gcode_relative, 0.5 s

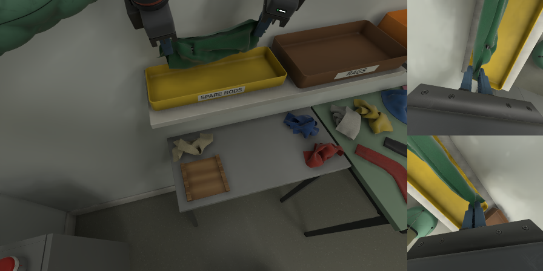R 825 -4 497, 37 7 -93, 87 -37 32, 2. L 818 215 497, 34 -7 -94, -94 -7 -34, 13. Base. Camera 417 211 748, 52 -9 -85, -21 -98 -3

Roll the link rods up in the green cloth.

T1 G91 G1 X2.4 Y1.5 Z-17.4 A-0.1 B1.4 C-0.1 S1.4
T2 G91 G1 X2.9 Y1.0 Z-17.2 A0.3 B1.0 C0.0 S6.9
